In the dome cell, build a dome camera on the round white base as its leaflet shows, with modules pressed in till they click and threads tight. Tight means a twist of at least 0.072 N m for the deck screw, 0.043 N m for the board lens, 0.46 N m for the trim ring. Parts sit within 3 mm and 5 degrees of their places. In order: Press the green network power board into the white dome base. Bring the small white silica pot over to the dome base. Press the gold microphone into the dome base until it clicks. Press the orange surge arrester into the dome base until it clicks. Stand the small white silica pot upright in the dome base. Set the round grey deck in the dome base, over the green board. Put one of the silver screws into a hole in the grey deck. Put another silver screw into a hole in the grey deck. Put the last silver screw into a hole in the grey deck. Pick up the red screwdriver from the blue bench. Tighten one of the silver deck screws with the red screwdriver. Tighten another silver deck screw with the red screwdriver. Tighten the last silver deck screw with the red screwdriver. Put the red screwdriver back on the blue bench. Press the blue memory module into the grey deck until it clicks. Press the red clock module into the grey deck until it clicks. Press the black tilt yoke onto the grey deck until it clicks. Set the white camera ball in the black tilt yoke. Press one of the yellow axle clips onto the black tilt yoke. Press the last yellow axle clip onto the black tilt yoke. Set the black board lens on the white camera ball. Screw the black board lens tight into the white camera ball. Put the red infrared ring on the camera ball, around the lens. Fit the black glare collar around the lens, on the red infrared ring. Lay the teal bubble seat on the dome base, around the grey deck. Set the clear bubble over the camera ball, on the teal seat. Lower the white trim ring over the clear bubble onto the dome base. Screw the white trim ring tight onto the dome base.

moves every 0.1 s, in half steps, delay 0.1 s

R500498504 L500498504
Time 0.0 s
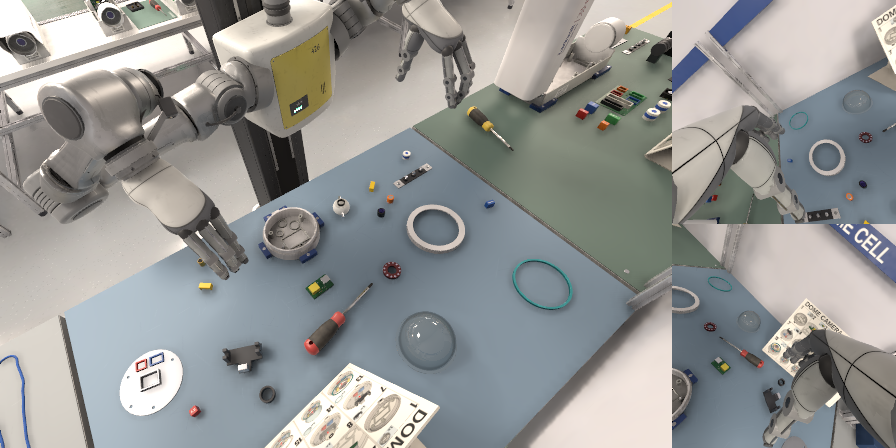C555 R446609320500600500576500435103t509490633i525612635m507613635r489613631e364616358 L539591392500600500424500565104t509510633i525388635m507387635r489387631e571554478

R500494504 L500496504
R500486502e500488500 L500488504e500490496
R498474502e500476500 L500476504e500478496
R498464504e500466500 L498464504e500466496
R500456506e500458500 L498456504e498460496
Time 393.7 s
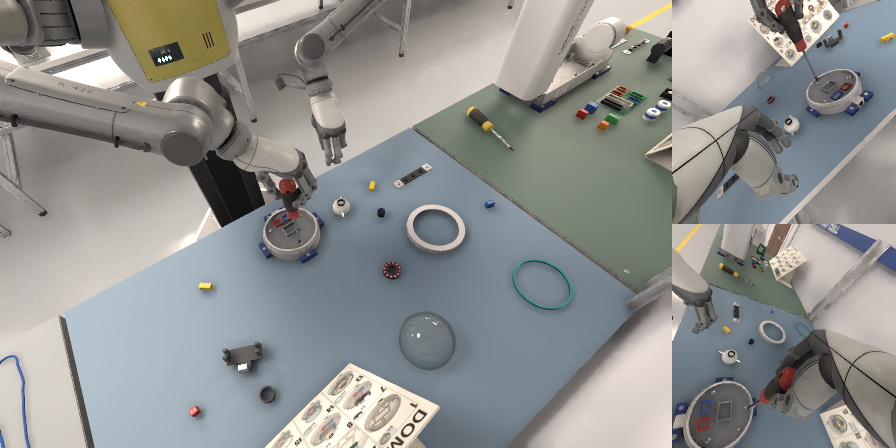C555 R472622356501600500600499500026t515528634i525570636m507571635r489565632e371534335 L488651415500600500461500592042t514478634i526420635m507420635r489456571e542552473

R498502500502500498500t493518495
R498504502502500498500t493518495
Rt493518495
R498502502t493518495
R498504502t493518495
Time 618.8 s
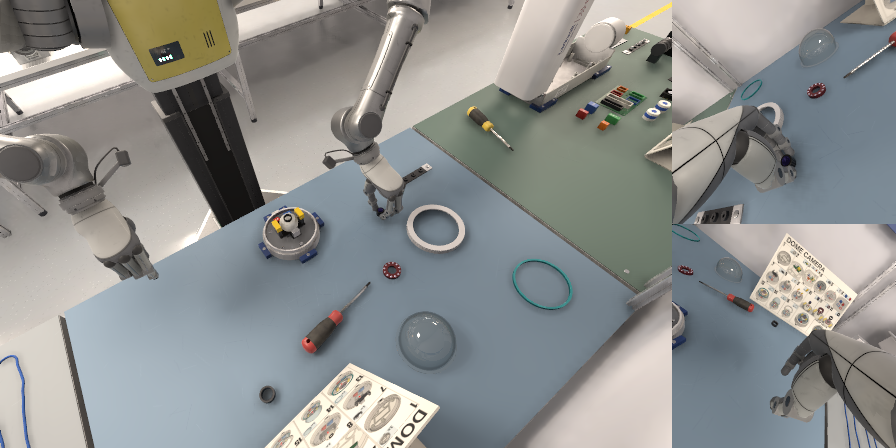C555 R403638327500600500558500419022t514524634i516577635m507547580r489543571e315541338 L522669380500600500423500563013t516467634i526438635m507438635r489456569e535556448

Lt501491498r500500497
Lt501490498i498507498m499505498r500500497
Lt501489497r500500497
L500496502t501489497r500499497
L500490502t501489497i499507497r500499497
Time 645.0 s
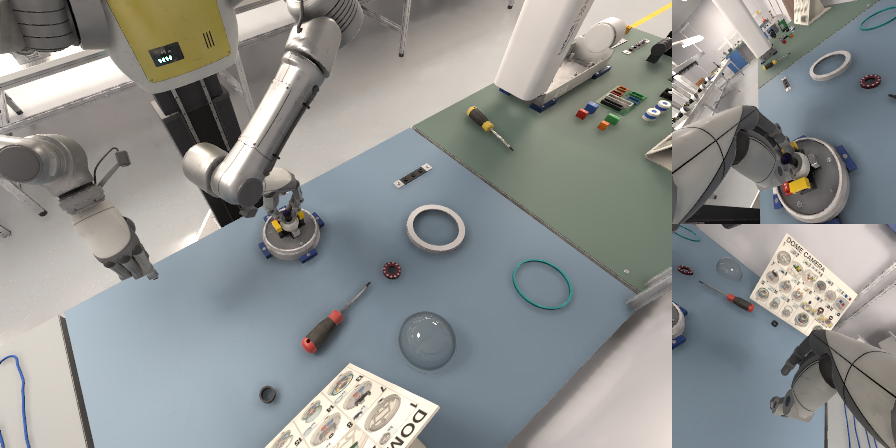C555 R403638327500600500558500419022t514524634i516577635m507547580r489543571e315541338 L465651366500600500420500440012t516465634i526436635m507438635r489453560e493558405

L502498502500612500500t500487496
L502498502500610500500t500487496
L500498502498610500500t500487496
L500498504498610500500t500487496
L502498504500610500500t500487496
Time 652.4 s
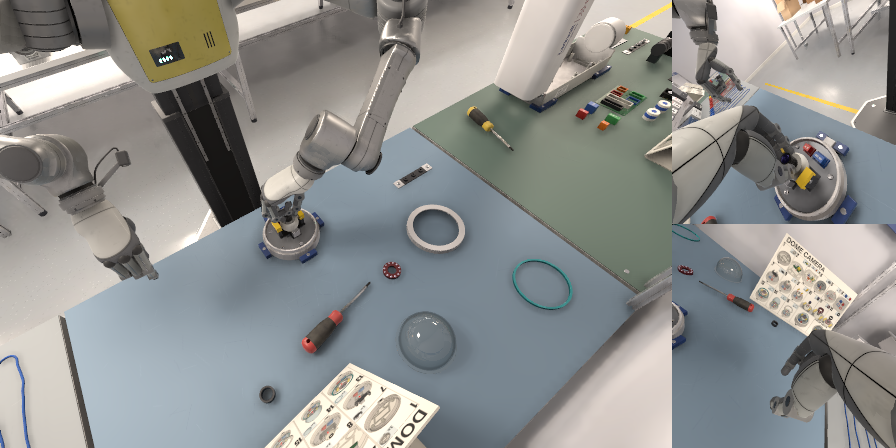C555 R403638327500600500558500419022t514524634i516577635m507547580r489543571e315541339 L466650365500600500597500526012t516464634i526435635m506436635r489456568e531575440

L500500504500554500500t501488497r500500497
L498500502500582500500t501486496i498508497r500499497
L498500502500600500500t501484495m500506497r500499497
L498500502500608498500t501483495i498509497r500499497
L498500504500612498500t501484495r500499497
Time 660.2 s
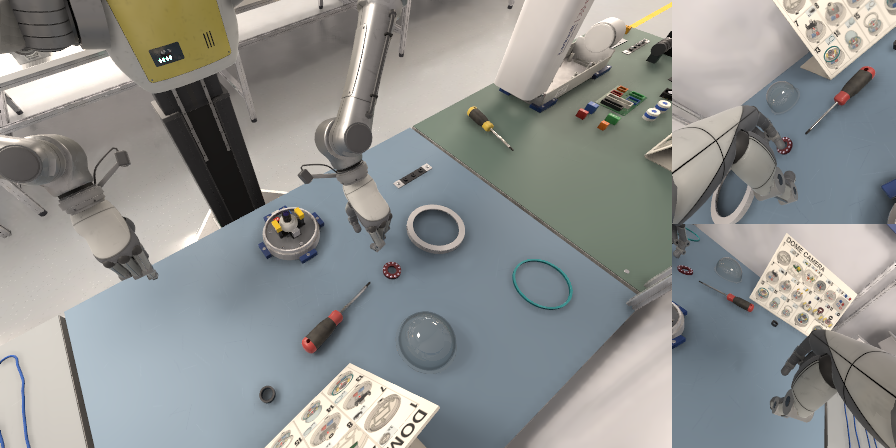C555 R403639327500600500558500419022t514524634i516577635m507547580r489543571e315541339 L512657350500600500437500578022t515476625i517423627m507453579r489457570e517542425

L556516484498478498500t500489498i501511498m500500498r500500498
L540512490498484498500t500502500i500501498m501500500r500500499
L524506494498490498500t499500500i500500499m500500501
L512502498t499506499i499493500r500500501
Lr500500501
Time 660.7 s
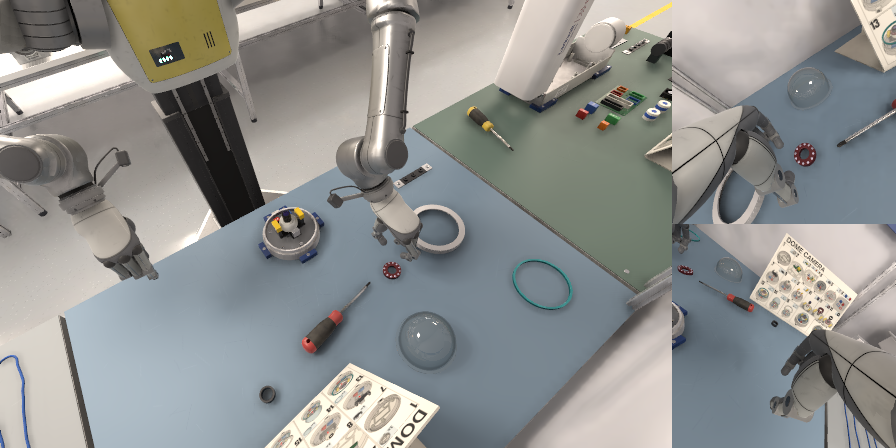C555 R403638327500600500558500419022t514524634i516577635m507547580r489543571e315541339 L526662345500600500423500564026t515479623i517421623m507453580r489457570e518550424

hold
hold
L500498502
hold
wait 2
L496514486
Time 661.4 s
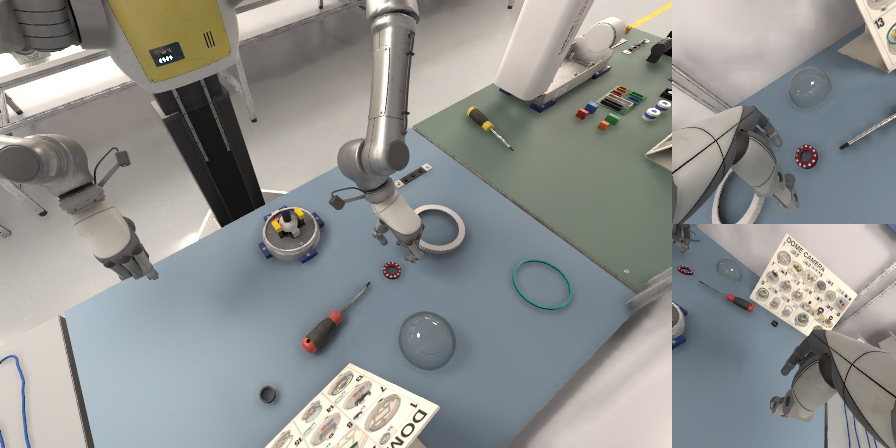C555 R403638327500600500558500419022t514524634i516577635m507547580r489543571e315541339 L527662345501600499423501564030t515481622i516418624m507453581r489457571e517551424

L492532470
L492546472498498500500
L496548484
L498538494
L500524500
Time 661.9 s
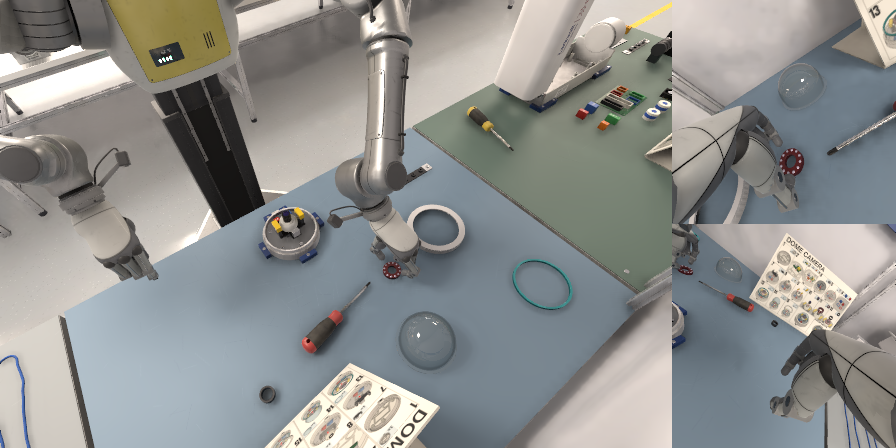C555 R403639327500600500558500419022t514524634i516577635m507547580r489543571e315541338 L525670339501600499423501563030t515481622i516418624m507453581r489457571e514560419

L500512504
hold
hold
hold
L500502504t501496500i501503500
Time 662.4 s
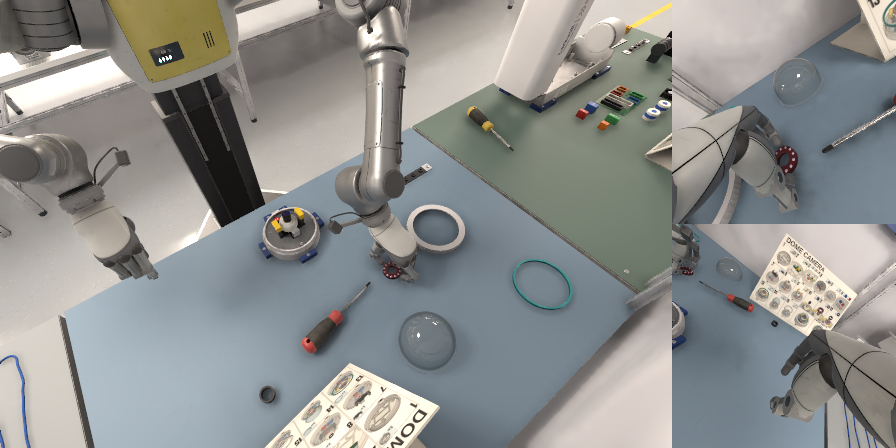C555 R403638327500600500558500419022t514524634i516577635m507547580r489543571e315541338 L525673339501600499423502563030t515481622i516418623m507453581r489457571e513563418

L500500504t501495500i501505500
hold
Lt500496500i500505500
Lt500501500i500501500
Lt500498500i500503499m500500498r500500499
Lm500500496r500500497
Lt500497500
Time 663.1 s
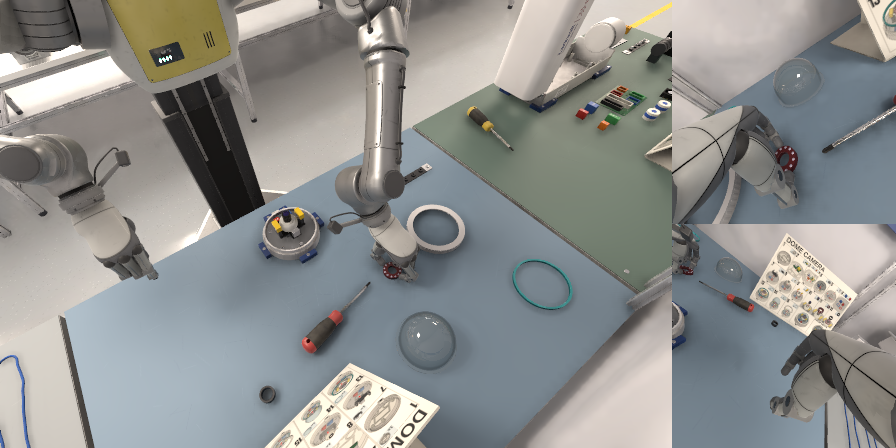C555 R403638327500600500558500419022t514524634i516577635m507547580r489543571e315541339 L525673339501600499423502563024t515477622i517422623m507453580r489457571e513563418

Lt500497500i500503500m500500497r500500497
L500498504t500497500m500500497r500500497
L500496504t500497500m500500497
L500490504
L500480504t500497499i501504499m500500498r500499498
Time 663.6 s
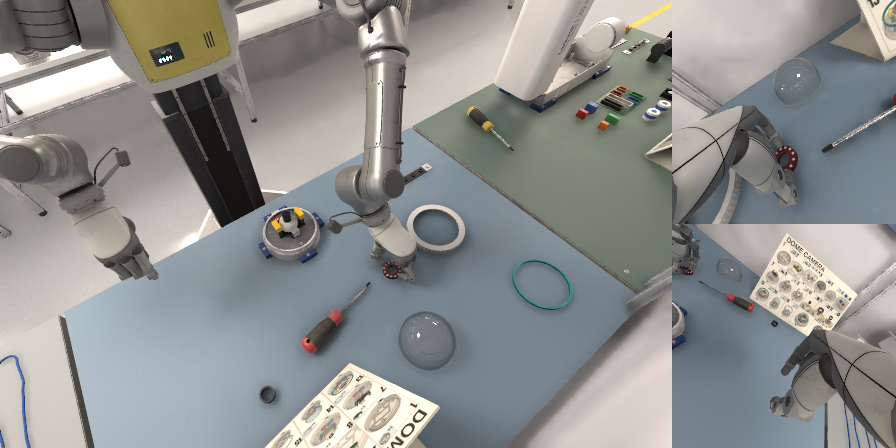C555 R403639327500600500558500419022t514524634i516577635m507547580r489543571e315541339 L525673339501600499423501563023t515476622i517422624m507453574r489457566e513563418

L500458504t500497499
L498440504r500499499
L492430506t500497500
L484428510t500497500m500500501r500500501e498444506
L476430514502498500500e494442506
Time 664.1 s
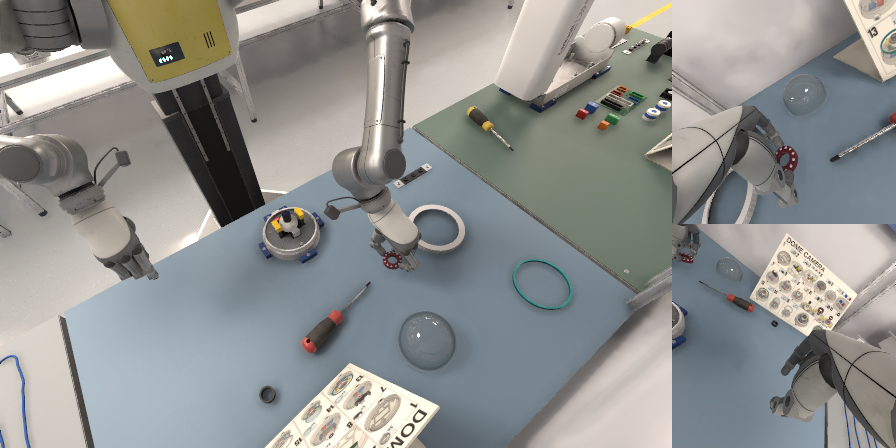C555 R403638327500600500558500419022t514524634i516577635m507547580r489543571e315541339 L524660339501600498423502563023t515477622i517422623m507453573r489455565e515554421

L466434518502496500500
L456444522502494500500
L448452526500494500500
L442464530500494502500t500496499
L438474532502494502500t500496499m500500499r500500499
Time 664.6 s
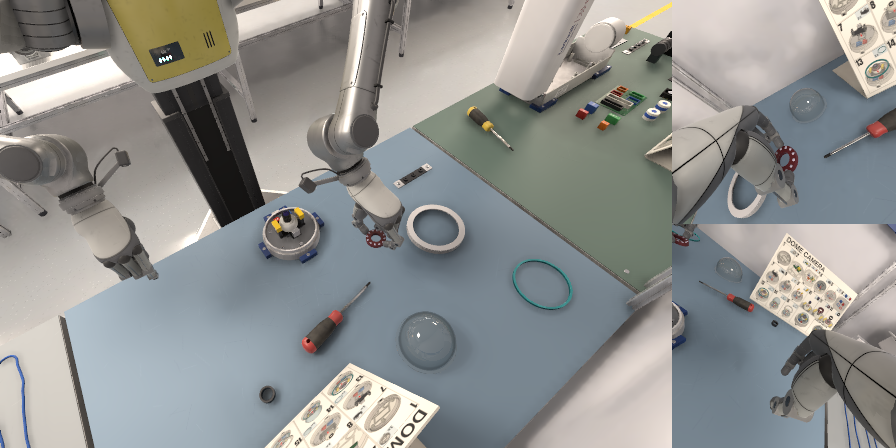C555 R403639327500600500558500419022t514524634i516577635m507547580r489543571e315541338 L513645344502600498420502560023t515477622i517422623m507453574r489456565e513538422

L434484532502492500500t500496499
L432490532502492500500
L432494532502494500500
L432498534502494500500
L432500534502492500500
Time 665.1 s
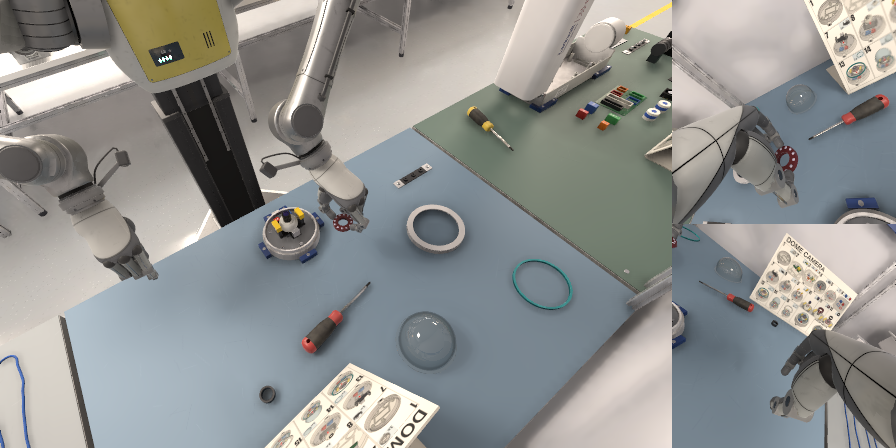C555 R403639327500600500558500419022t514524634i516577635m507547580r489543571e315541338 L496642352501600499417502555023t515476622i517422623m507453573r489456564e507531420

L432500534500492500500
L430502534500494500500
L432502532502494500500e464498476
L434504532502492502500e460500474
L436506532
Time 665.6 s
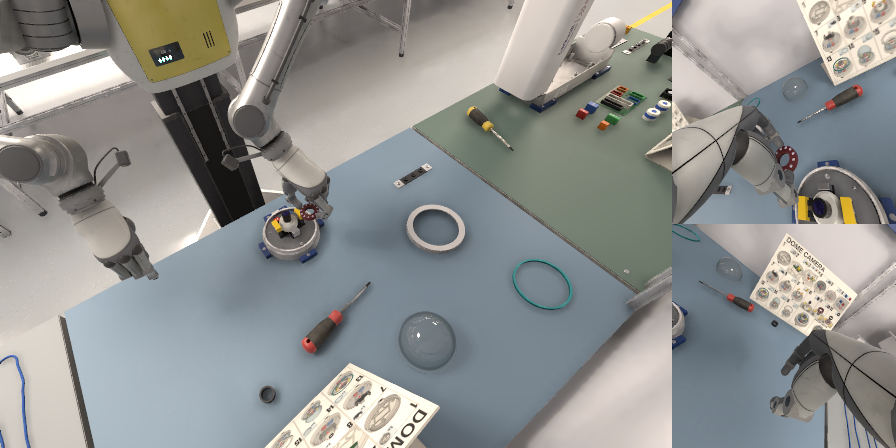C555 R403638327500600500558500419022t514524634i516577635m507547580r489543571e315541338 L478643360502600499413502550023t515476622i517422623m507453573r489456564e498529415

L442508530500494500500
L452510524500494500500
L468510518
L484510510
L496506506
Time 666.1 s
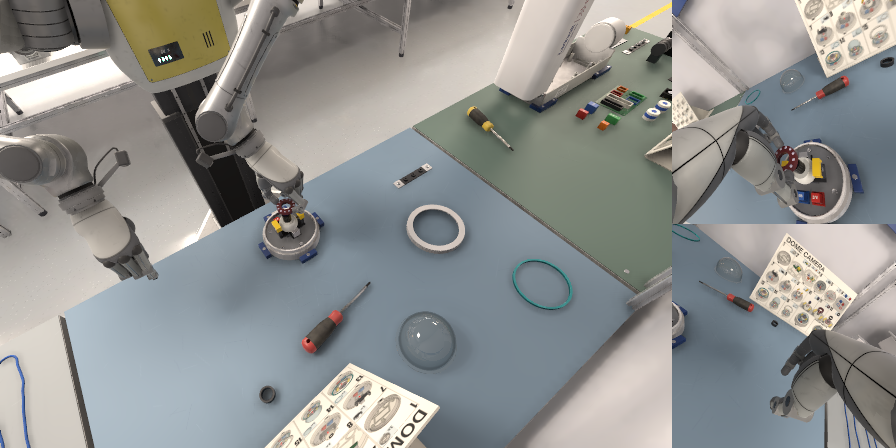C555 R403639327500600500558500419022t514524634i516577635m507547580r489543571e315541338 L466645366501600499411502546023t515476622i517422623m507453573r489456564e489530409

L500502504
hold
hold
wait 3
L502498502
hold
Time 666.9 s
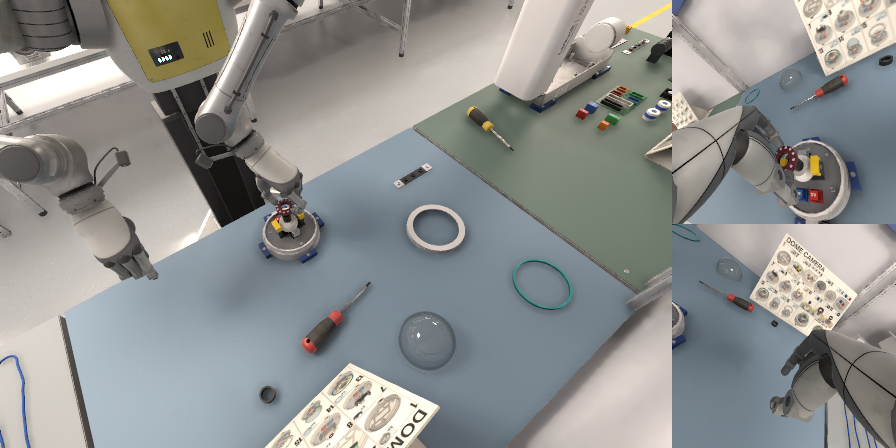C555 R403638327500600500558500419022t514524634i516577635m507547580r489543571e315541338 L465646366501600499411501546023t515476622i517422623m507453573r489456564e489531409

L500500502
hold
L500500502
L496510500
L494524496
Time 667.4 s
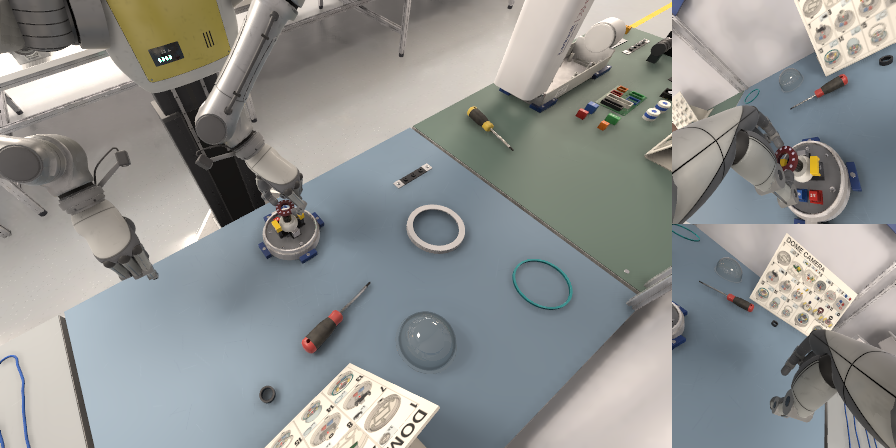C555 R403638327500600500558500419022t514524634i516577635m507547580r489543571e315541338 L465647365501600499411501546023t515476622i517422623m507453573r489456564e489531408

L496530498
L498528502
L500520504
L500512504
L500508502
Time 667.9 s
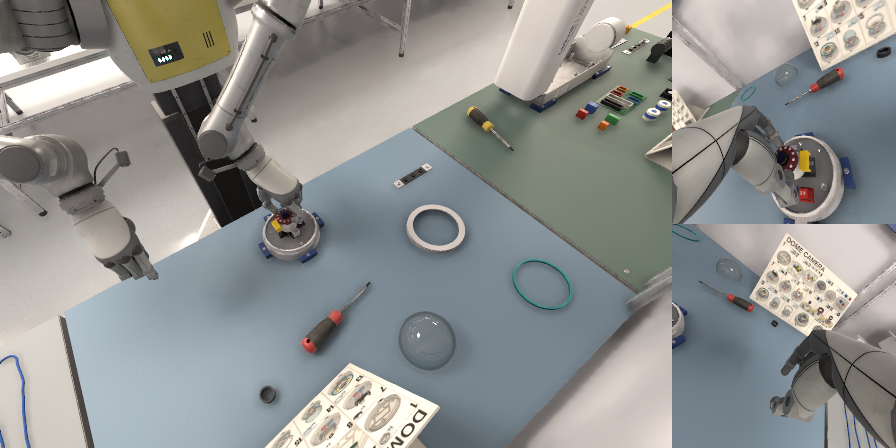C555 R403639327500600500558500419022t514524634i516577635m507547580r489543571e315541338 L464653365501600500411501546023t515476622i517422623m507453573r489456564e488537406

L500506502
L500504504
hold
hold
hold
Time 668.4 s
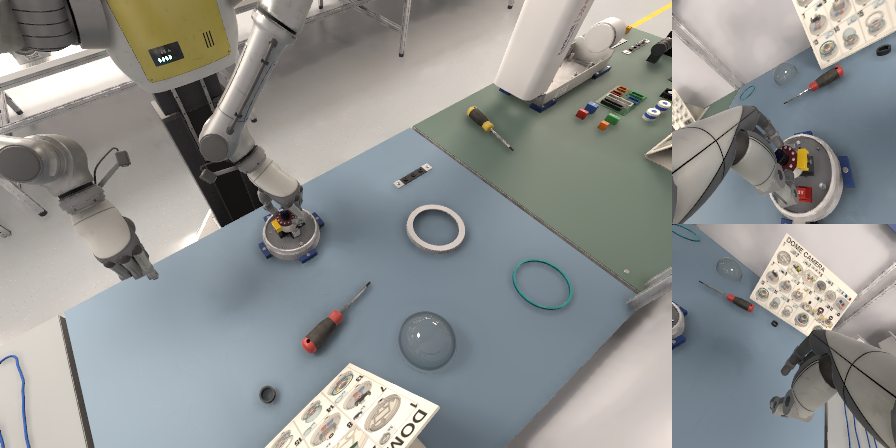C555 R403639327500600500558500419022t514524634i516577635m507547580r489543571e315541338 L464655365501600499411501546023t515476622i517422623m507453573r489456564e487539405

Lt500498500i500501500
Lt500501500i500501500
Li500499500
Lt500501500
Lt500501500i500499500
Lt500502500i500499500
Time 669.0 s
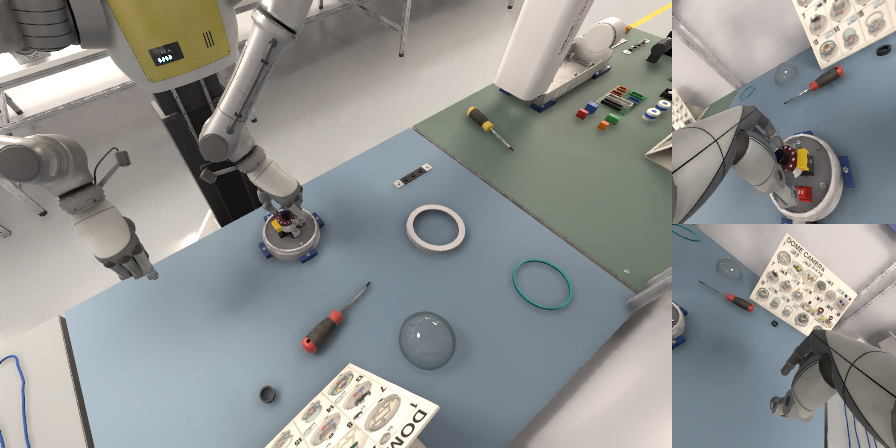C555 R403638327500600500558500419022t514524634i516577635m507547580r489543571e315541338 L464655365501600499411501546025t515477622i517421624m507453573r489456564e487539405

Lt500503500i500497500
hold
Lm500500502r500500502
Li499500500m500500505r500501504
Lm500500506r500501505
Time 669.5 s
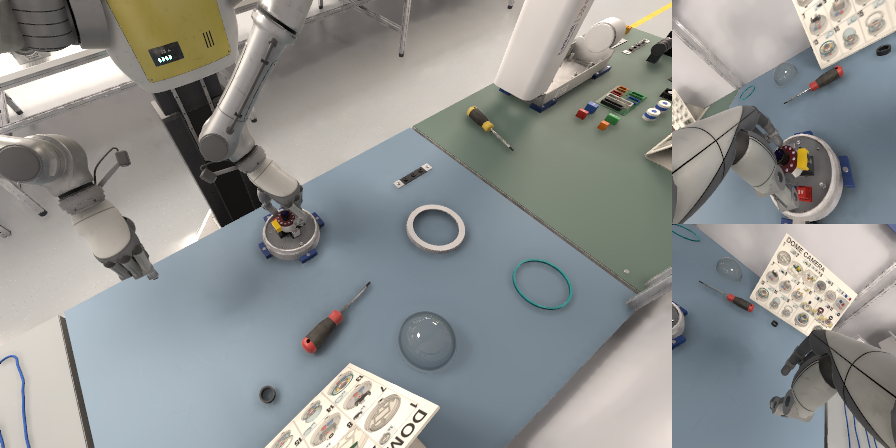C555 R403638327500600500558500419022t514524634i516577635m507547580r489543571e315541338 L464655365501600499411501546029t515480622i517418624m507453573r489456565e487539405

Lr500501504
Lm500500503r500500503
hold
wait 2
Rt500499501i500502501
Rt498492502i499510502
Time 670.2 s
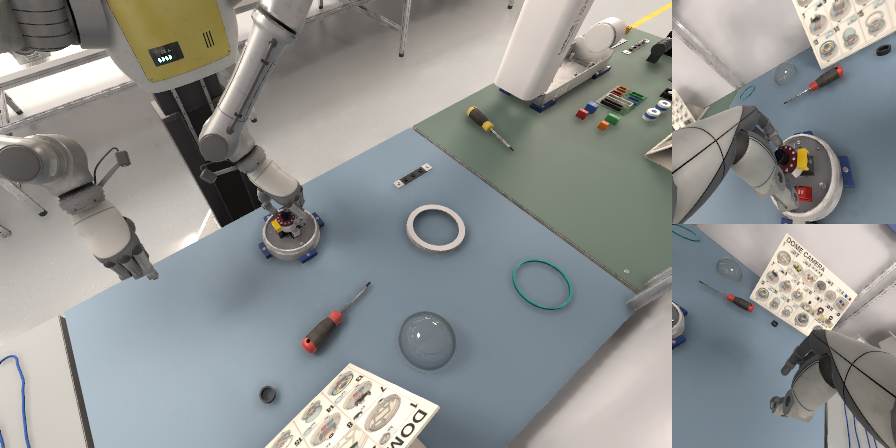C555 R403638327500600500558500419022t514524634i516577635m507547580r489543571e315541338 L464655365501600499411501546029t515480622i516418624m507453580r489457571e487539405

Rt496480502i499522502
Rt496472499i500528499
Rt496475497i501524497
Rt498484497
hold
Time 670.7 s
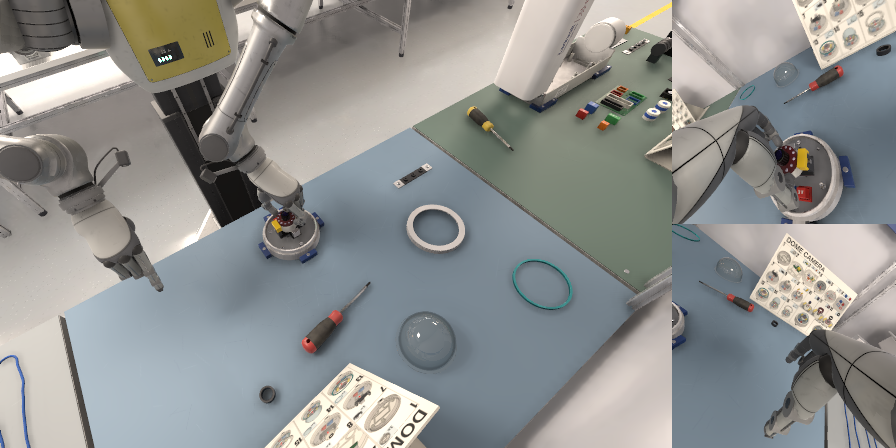C555 R403638327500600500558500419068t509494634i516609635m507547580r489543571e315541338 L464655365501600499411501546029t515480622i516418624m507453580r489457571e487539405

hold
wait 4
R514504490500506500500t501503501i500495501 L502488502
R530510476498514500500t501506501i500492501 L504476504
R550520460498520500500t502510501i500489501e572516468 L514466514500502500500
R564526446498526500500t502511500i500490500 L530462526500506500500
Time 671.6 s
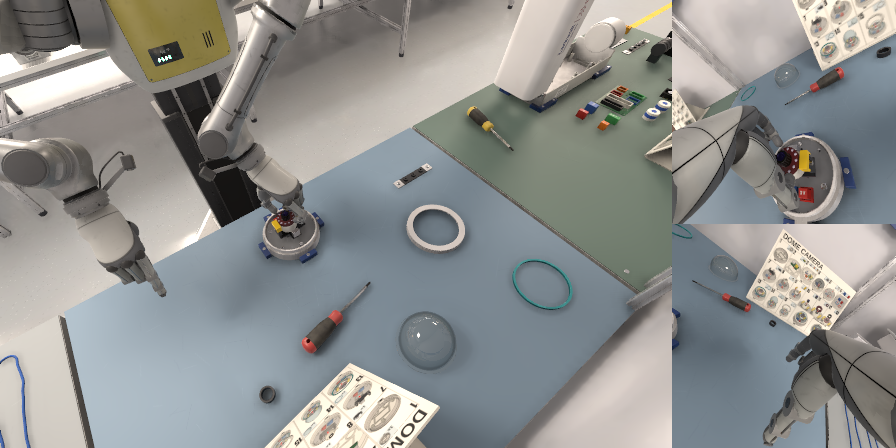C555 R406640324500600500555500416068t509492634i517607635m507547580r489543571e319542336 L465653365501600499411501546029t515480622i516418624m507453580r489457571e488537406

R574528438498530500500t502510500i500490499 L554466544500512500500
R578530436498532500500t502509498i500490495 L572474560500516500500
R578530434498534500500t502509495i500490492 L582478572500518502500e566458564
R578530432498534500500t503510492i500490490 L588482576500520500500
R578532432498532500500t503510490i500490493 L588484576502520500500
